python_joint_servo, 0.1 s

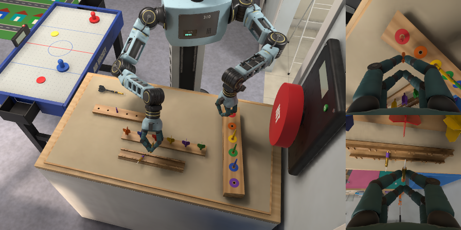R joints 46 37 -34 91 -152 83 131, 647 -304 110, 59 -16 -79, 27 96 1, 3, tips 19 -8 130, 19 11 131, -19 5 130, -19 -5 130. L joints 88 18 -85 77 86 -94 -97, 523 49 121, 0 1 -100, 91 40 0, 0, tips 19 8 130, 19 -8 131, -19 -6 130, -19 4 130. Torso joints 644. Base. Camera 1230 -305 1142, -58 9 -81, 16 99 0
right.servo_j([0.794, 0.644, -0.586, 1.585, -2.661, 1.451, 2.293])
right.gripper.move(0.003)
right.move_thumb(0.019, -0.008, 0.130)
right.move_index(0.019, 0.011, 0.131)
right.move_middle(-0.019, 0.005, 0.130)
right.move_ring(-0.019, -0.005, 0.130)
left.servo_j([1.529, 0.310, -1.478, 1.342, 1.507, -1.648, -1.698])
left.gripper.move(0.000)
left.move_thumb(0.019, 0.008, 0.130)
left.move_index(0.019, -0.008, 0.131)
left.move_middle(-0.019, -0.006, 0.130)
left.move_ring(-0.019, 0.004, 0.130)
torso.move(0.644)
base.move(0.000, 0.000, 0.000)

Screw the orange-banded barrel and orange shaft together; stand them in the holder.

right.servo_j([0.713, 0.708, -0.546, 1.744, -2.576, 1.434, 2.256])
right.gripper.move(0.000)
right.move_thumb(0.019, 0.008, 0.122)
right.move_index(0.019, -0.015, 0.117)
right.move_middle(-0.019, -0.015, 0.117)
right.move_ring(-0.019, 0.016, 0.117)
left.servo_j([1.529, 0.311, -1.478, 1.344, 1.507, -1.648, -1.696])
left.move_thumb(0.019, -0.004, 0.124)
left.move_index(0.019, 0.015, 0.117)
left.move_middle(-0.019, 0.013, 0.118)
left.move_ring(-0.019, -0.015, 0.118)
